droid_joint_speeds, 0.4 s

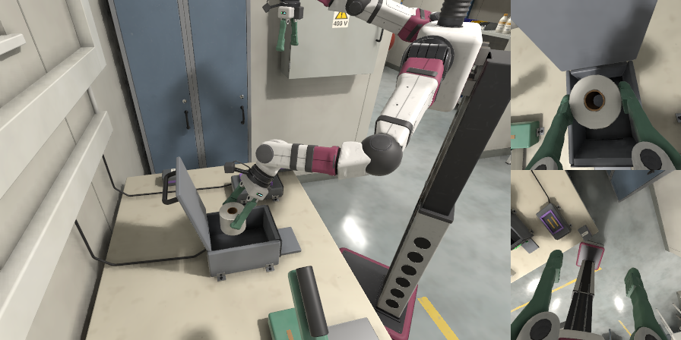R joints 108 2 14 -157 115 -154, 525 40 492, 0 0 -100, 0 -100 0, 100. L joints -3 65 81 -142 58 51, 393 580 159, 37 46 -81, 78 -63 0, 71. Torso joints 931. Camera 33 1034 700, 44 -70 -57, -84 -54 0

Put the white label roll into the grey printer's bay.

[-0.05, 0.00, 0.11, 0.00, 0.06, 0.03, 0.00, 0.06, -0.30, -0.32, -0.19, -0.25, -0.19, 0.40, 0.000]
